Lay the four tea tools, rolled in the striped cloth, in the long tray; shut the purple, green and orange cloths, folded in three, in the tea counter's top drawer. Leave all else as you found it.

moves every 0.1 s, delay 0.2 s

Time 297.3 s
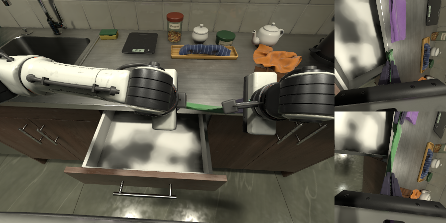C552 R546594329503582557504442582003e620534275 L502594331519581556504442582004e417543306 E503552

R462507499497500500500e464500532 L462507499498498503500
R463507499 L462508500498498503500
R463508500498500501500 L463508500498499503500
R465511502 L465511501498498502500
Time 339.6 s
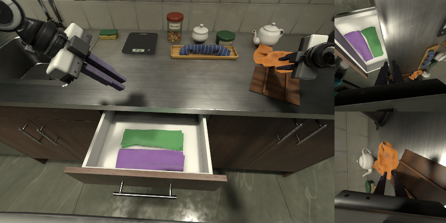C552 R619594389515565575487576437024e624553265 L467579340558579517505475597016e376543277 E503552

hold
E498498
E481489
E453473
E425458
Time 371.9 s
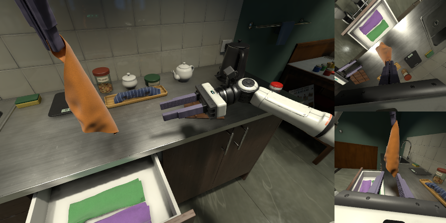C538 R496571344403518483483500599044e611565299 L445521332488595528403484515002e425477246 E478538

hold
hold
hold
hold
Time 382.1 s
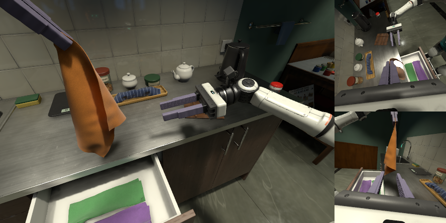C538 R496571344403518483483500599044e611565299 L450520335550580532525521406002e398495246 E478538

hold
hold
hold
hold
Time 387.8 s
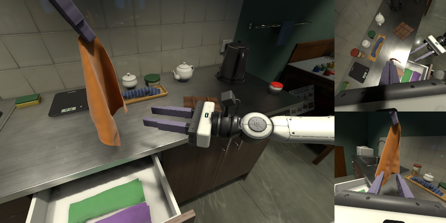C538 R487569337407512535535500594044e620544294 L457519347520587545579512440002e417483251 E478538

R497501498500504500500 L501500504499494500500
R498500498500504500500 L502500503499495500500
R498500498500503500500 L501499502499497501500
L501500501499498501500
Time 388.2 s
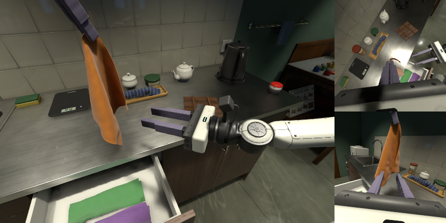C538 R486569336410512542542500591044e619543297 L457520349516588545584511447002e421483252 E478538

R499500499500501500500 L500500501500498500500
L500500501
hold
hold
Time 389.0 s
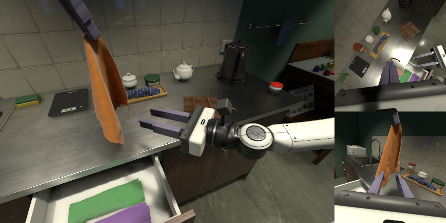C538 R485569336411511544544500590044e618543298 L458520350514588545586512450002e422483253 E478538

hold
hold
hold
hold
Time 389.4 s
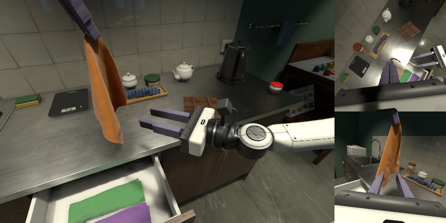C538 R485569336411511544544500590044e618543298 L458520350514588545586512450002e422483253 E478538

R499500501500500501495
R497501502500501501500
R494502504500503500500
R491502507500505500500
R489502509500506500500
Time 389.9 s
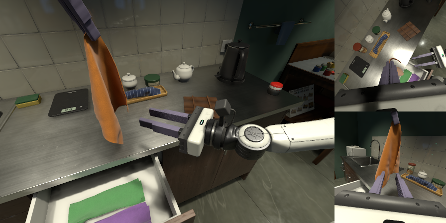C538 R484569337412511546546500589039e616544300 L458520350514588545586512450002e422483253 E478538

R487503510500507500500
R485503512501508501500e474503523
R484504512501508501500
R485503512500508500500
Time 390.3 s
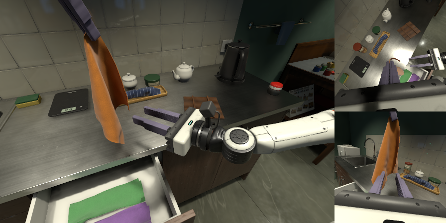C538 R478570341417510555555500583039e607546308 L458520350514588545586512450002e422483253 E478538

R486503512500507500500
R487502511500505500500
R488502510500504500500
R489501510500503500500
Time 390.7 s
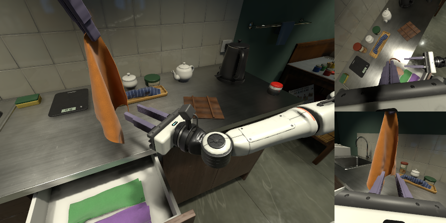C538 R472572346423510563563500578039e596548316 L458520350514588545586512450002e422483253 E478538

R489502509500503500500
R491501508
R493501506500501500500
R496500505500501500500
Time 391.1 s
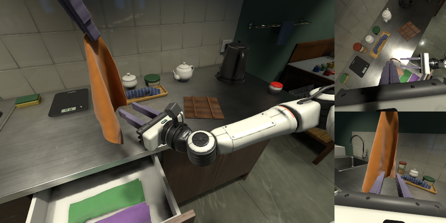C538 R467572350425509566566500575039e590549319 L458520350514588545586512450002e422483253 E478538

R497500502500501500500
hold
hold
hold
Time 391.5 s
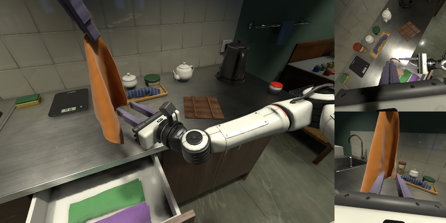C538 R466572352426509567567500574039e588549320 L458520350514588545586512450002e422483253 E478538

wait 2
R500500502
R500500503
R500501505
R500501506
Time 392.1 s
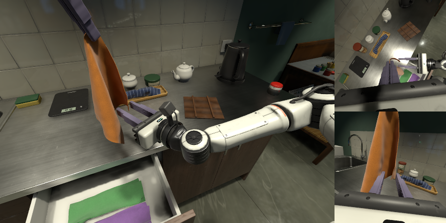C538 R466573352426509567567500574039e588549320 L458520350514588545586512450002e422483253 E478538

R500501505
R500500503
hold
hold
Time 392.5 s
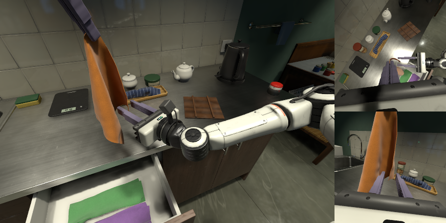C538 R466573354426509567567500574039e588549320 L458520350514588545586512450002e422483253 E478538

hold
hold
R500501500500500500496
hold
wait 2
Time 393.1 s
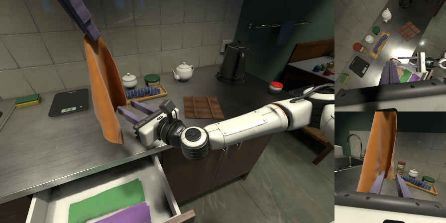C538 R466573355426509567567500574039e588549320 L458520350514588545586512450002e422483253 E478538

R500500500500500500496
hold
R500500500500500500496
hold
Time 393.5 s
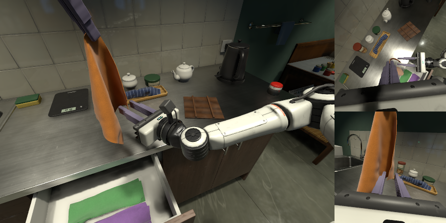C538 R466573354426509567567500574031e588549320 L458520350514588545586512450002e422483253 E478538

R500500500500500500496
hold
R500499500500500500496
hold
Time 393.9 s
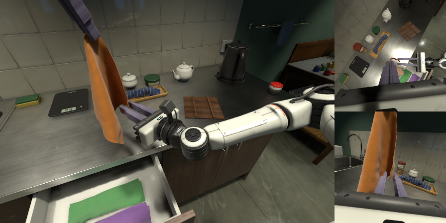C538 R466573354426509567567500574023e588549320 L458520350514588545586512450002e422483253 E478538

R500500500500500500496
hold
R500500500500500500496
R500500500
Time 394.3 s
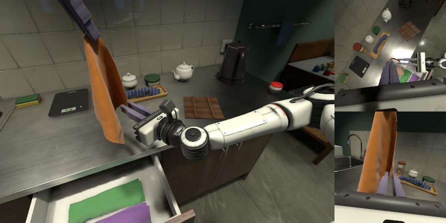C538 R466573354426509567567500574015e588549320 L458520350514588545586512450002e422483253 E478538

R500500500500500500497
hold
R500500500500500500497
hold
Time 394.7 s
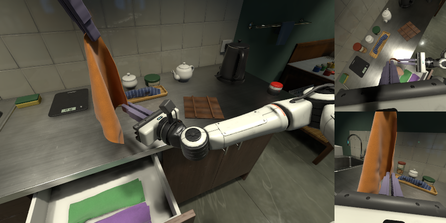C538 R466573354426509567567500574007e588549320 L458520350514588545586512450002e422483253 E478538

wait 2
R500500501500499499500 L499500500
R500499501500498499500 L498501500500501500500
R500498501500496498500 L495502499501502499500
R500498502501495496500 L493503499503503499500
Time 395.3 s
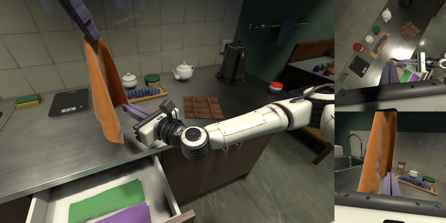C538 R466573355426510566566499575002e589548319 L457520350514588545586512450002e422483253 E478538

R499496503501492495500e509483497 L490504499504504499500
R499495503500490495500e508470498 L487505499504504499500
R499495504501488493500e507461497 L485506499504505498500
R499494505501487491500e505462495 L483507498505506498500e477507488
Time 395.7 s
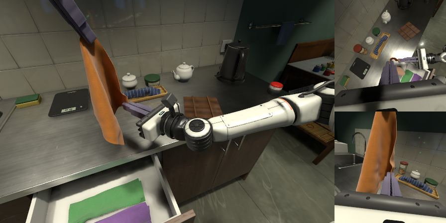C538 R466572356420514559559495581002e592541318 L454522350518586548583513446002e414484249 E478538

R499493505500486491500e505469494 L481507498506507498500
R499493505501485491500e502473495 L482506498506507498500
R499494505501485491500e500477496 L482508499506506498500
R498493505501485491500 L481508499506506498500
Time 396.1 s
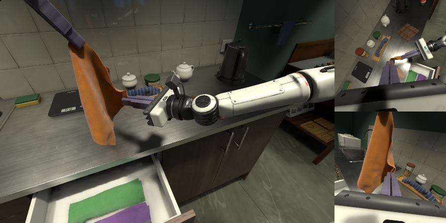C538 R465569358412523542540488591002e594526316 L446524349525581553578515440002e403487244 E478538

R497492504501485491500 L481508498506507498500
R497492504501486491500e492495503 L481508498506507499500
R497491504501486490500e489499505 L481509499506507499500
R497492504502488490500e486498506 L481509499506507499500
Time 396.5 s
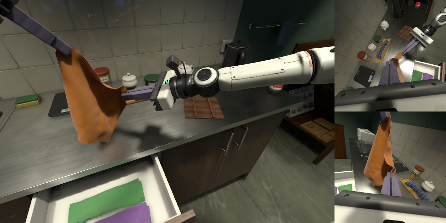C538 R464565360409535522517482597002e592521316 L438528348533575557573519434002e393494239 E478538

R495491504504492488500e482486504 L481510499505508499500
R494490503507496486500e479475501 L481509499505508500500
R494489503508498485500e479471498 L481510498505508501500
R494488503508498485500e477474498 L481510498505509502500
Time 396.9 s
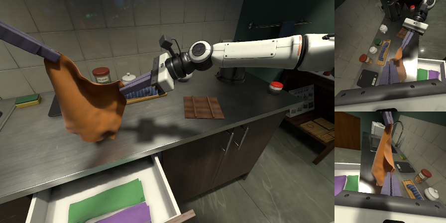C538 R462561362415552511497475597002e584516318 L429532348541569560564525427002e385502236 E478538

R493488504508498485500e475477498 L480511499505509502500
R492488504509498485500e473476496 L480512500505509501500
R492487503509498485500e470474493 L481512499505508501500
R492486503508498485500e469475491 L481512499505508502500
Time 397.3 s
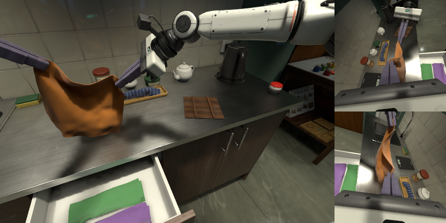C538 R460556363426566515488466593002e574505317 L421536347546566559554532422002e380510235 E478538

R492486502508498486500 L481512499505508502500
R493487503508499486500 L481511499505508501500
R493489503507499487500 L484510499504508501500
R493490502506498489500 L486508499503507501500
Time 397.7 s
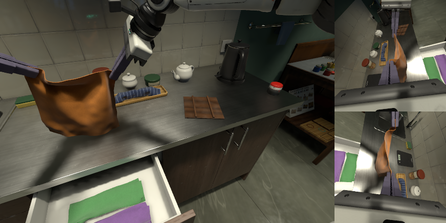C538 R457550365442579522477459588002e560496313 L413542347552562558543539419002e378517235 E478538

R495492502505499491500 L490506500503505501500
R497494501505499494500 L492505500502503501500
R498496500503499496500 L494504500501502501500
R499498501502500497500 L497502500501502501500
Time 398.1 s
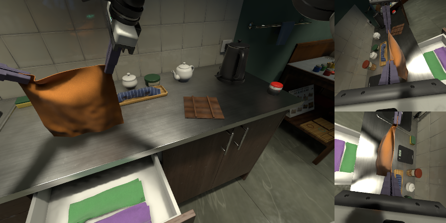C538 R454546366455585528469456584002e550492311 L407545347557560556535544417002e377520236 E478538

R499499501 L499501500
hold
hold
hold
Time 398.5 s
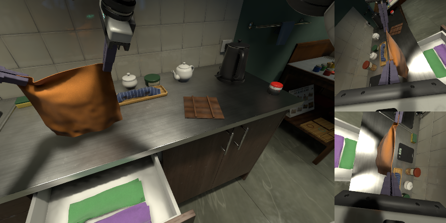C538 R453545366458586530467455583002e548492310 L406546347558560555533545417002e377521237 E478538

hold
E501500
E515501
E542503
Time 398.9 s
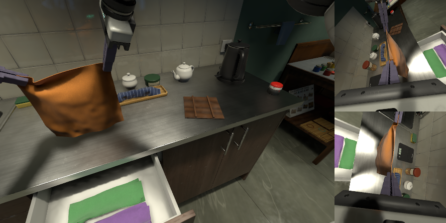C538 R453545366458585530467455583002e548492310 L406546347558560555533545417002e377521237 E478538

E572505
E591507
E588507
E564505
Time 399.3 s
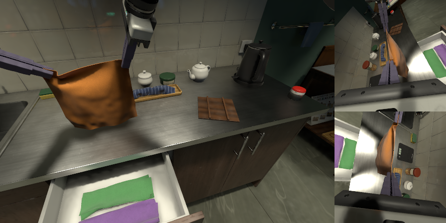C539 R480545372464585537484455588002e563492299 L430545363567560543516545412002e381520260 E489539

hold
hold
hold
hold
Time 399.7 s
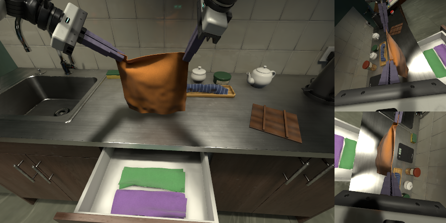C540 R519545373475585546508455589002e579491280 L468545377576560523492545411002e393520292 E505540

hold
hold
hold
hold
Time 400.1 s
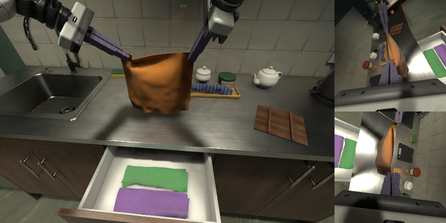C540 R520545373476585546508455589002e579491280 L469545377576560523492545411002e393520292 E505540

hold
R500501499 L500501500
R500503498499500500500 L499503499
R500506498 L499507498499500500500
R500509496498499501500 L499509496498500500500
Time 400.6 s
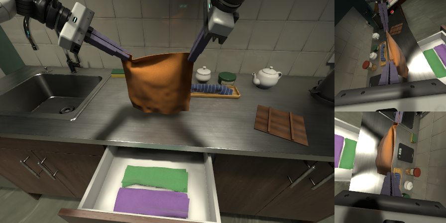C540 R520545372476586545508455589002e579491280 L468546377576560523492545411002e393520292 E505540

R501513494497500501500e502501500 L498512494497500500500
R501514491497500500500 L497514491496500500500
R499513487496500500500 L497514487496500500500e492501494
R499512484495500500500 L498513484496500501500
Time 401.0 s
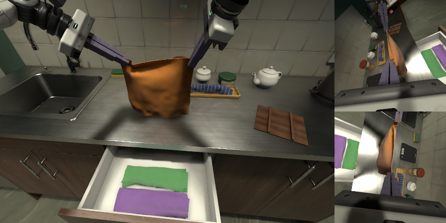C540 R520550369475587542508458591002e580492279 L468550374576561521492541409002e391522291 E505540

R499512481495500500500 L498511482495500501500
R499511480495500501500 L498510480494500501500
R498510479495500501500 L498510479495500501500
R498509478494500500500e504496495 L498510478495501500500
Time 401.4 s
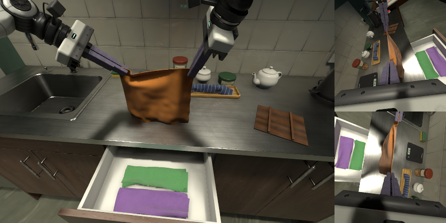C540 R519556362474590536509465593002e583492278 L467556367576563516492534406002e386523287 E505540

R498509479495500500500e504495495 L498510478495501500500
R498510479496499500500e506497495 L498511479496500500500
R499511479496499500500e507498495 L498510479497500500500
R499511479496500500500e506498495 L498510479497501501500
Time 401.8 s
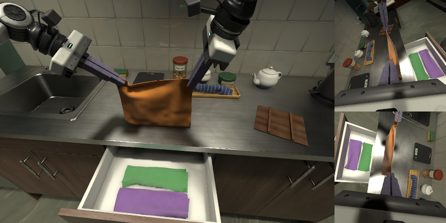C540 R518560352474592530509472595002e585490276 L466561357576564512492528404002e381524282 E505540

R498510480497500500500e506498495 L498510480496501501500
R498510480497500501500e506498495 L498510480
R499509482497500501500 L498509482497500500500
R499508484497500500500 L499508484
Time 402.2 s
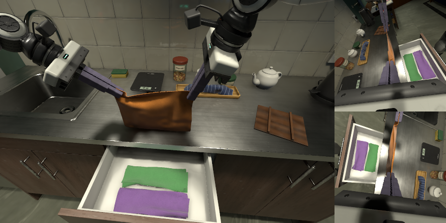C540 R518565343473593525509476597002e588489274 L465565348575565509491524403002e377526277 E505540

R499507487 L499507487498500500500
R499505490498500500500 L499505490498500500500
R499503493 L499503493
R500502495 L500502496
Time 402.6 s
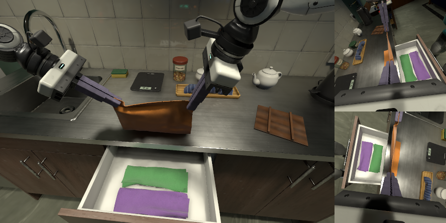C540 R517568338473594523509479597002e590489273 L465568343575565507491521403002e374528274 E505540

R500501498
R500500500
hold
hold
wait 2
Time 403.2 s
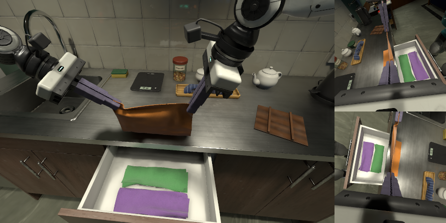C540 R517568337473594522509480597002e590489273 L465568342575565507491521403002e374528273 E505540

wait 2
R500501501 L500502501
R500502503 L500503503
R501505506501500500500 L500505506501500500500
R501507509502500500500 L500507509502500500500
R501510512503500500500 L501509512502500500500
R502511515503500500500e495504506 L501511514503500500500
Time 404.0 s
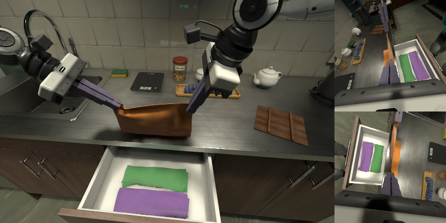C540 R517570338473594523509479597002e590490274 L465570343575565507491522403002e375529274 E505540

R502512516503500500500 L501512516503500500500
R501512516503500499500 L501513517503499500500
R502513516503500499500 L501513516503499500500
R502513516503500500500 L501513516504500500500e506501508
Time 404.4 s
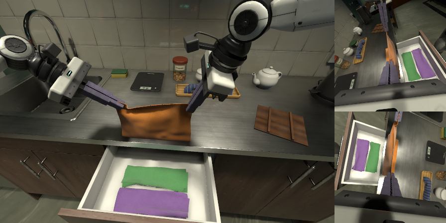C540 R518574345473593527509474596002e588492277 L465575350576565510491525404002e377530278 E505540

R501513516504500500500e502513509 L501513516504500500500
R501514515505500500500e503513508 L501514515505500500500
R502515514507500500500e503511506 L501515514506500500500
R502515513508500499500e503511505 L500515513507499500500
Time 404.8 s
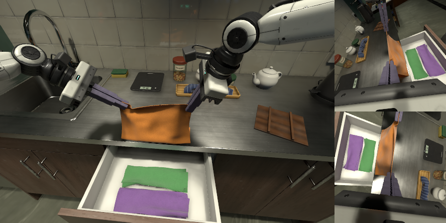C540 R518580352474591532509470595002e588497281 L466581357576564513491531405002e380532282 E505540

R501515513508500499500e503512506 L500516513508499499500
R501516513508500499500e503512506 L501516513508500499500
R501516513508500500500e503513506 L501516513508500500500
R502515512507500500500e504514506 L501515512508500500500
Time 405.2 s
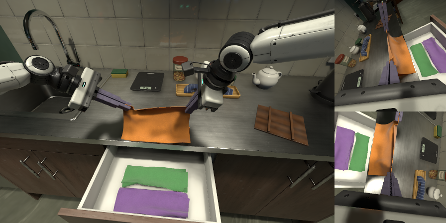C540 R519587358475587542508459591002e589503283 L466587363576561520492541409002e381536283 E505540

R502512510506500499500e503512505 L500513510506500499500
R501509508506500499500e502510504 L500510508505499499500
R500507505504500500500e502508503 L500507505504499500500
R500504503502500500500e503507502 L500503503
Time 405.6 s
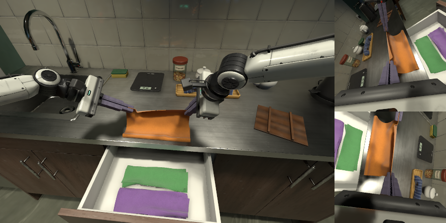C540 R520594363476583551507449586002e590508286 L467594368577558527492551414002e381540284 E505540

L500501501501500500500
L500501501
hold
hold
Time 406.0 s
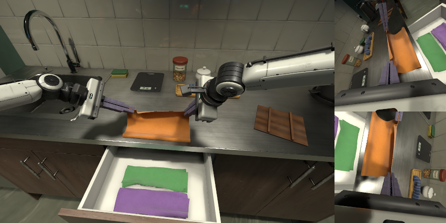C540 R520595364476582552507448585002e591510286 L467595369577557529492553415002e381540284 E505540

hold
R500501499501500500500 L500500499
R500501497502500500500 L499501497501500500500
R500502495503500500500 L499502494503500500500
R500503493504500500500e507504498 L500503492505500500500
